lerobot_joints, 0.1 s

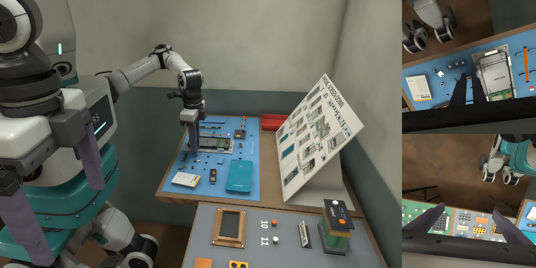R joints 10 134 22 108 -37 101 -152, 292 -330 285, 0 0 -100, 0 100 0, 128. L joints 112 62 -106 125 -80 87 -129, 362 253 35, 0 0 -100, 18 98 0, 13. Torso joints 246. Base. Camera 522 -582 568, -14 86 -49, 99 14 -3
{"right_j1.pos": 10.0, "right_j2.pos": 134.2, "right_j3.pos": 21.8, "right_j4.pos": 107.8, "right_j5.pos": -37.0, "right_j6.pos": 101.1, "right_j7.pos": -151.6, "right_grip.pos": 100, "left_j1.pos": 112.5, "left_j2.pos": 62.4, "left_j3.pos": -106.3, "left_j4.pos": 125.4, "left_j5.pos": -79.6, "left_j6.pos": 87.1, "left_j7.pos": -129.1, "left_grip.pos": 11, "t1.pos": 246.5, "forward.pos": 0.0, "left.pos": 0.0, "turn_left.pos": 0.0}

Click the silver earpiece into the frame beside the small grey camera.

{"right_j1.pos": 9.9, "right_j2.pos": 134.2, "right_j3.pos": 21.9, "right_j4.pos": 107.8, "right_j5.pos": -37.0, "right_j6.pos": 101.1, "right_j7.pos": -151.6, "right_grip.pos": 100, "left_j1.pos": 111.4, "left_j2.pos": 61.6, "left_j3.pos": -106.0, "left_j4.pos": 118.7, "left_j5.pos": -79.9, "left_j6.pos": 87.7, "left_j7.pos": -132.5, "left_grip.pos": 9, "t1.pos": 246.5, "forward.pos": 0.0, "left.pos": 0.0, "turn_left.pos": 0.0}
